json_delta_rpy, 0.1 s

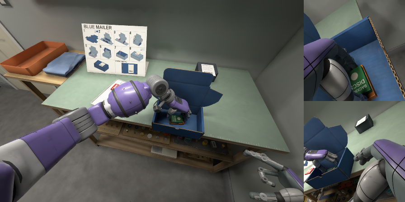R 285 -266 102, 13 93 -35, 99 -14 0, 96, tips 15 -12 123, 24 106 124, 6 107 125, -10 40 66. L 478 -36 31, -1 0 -100, -19 98 0, 54, tips 15 -11 125, 21 -80 125, 4 -80 125, -13 -75 122. Base. Head 13 50. Camera 158 17 518, 63 14 -77, 22 -98 0

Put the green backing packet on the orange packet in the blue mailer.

{"left": {"grip": 0.70, "thumb": {"thumb_x": 0.0, "thumb_y": 3.3, "thumb_z": 0.0}, "index": {"index_x": 0.0, "index_y": -1.6, "index_z": 0.1}, "middle": {"middle_x": 0.0, "middle_y": -3.4, "middle_z": 0.0}, "ring": {"ring_x": 0.0, "ring_y": -7.0, "ring_z": 0.0}}}
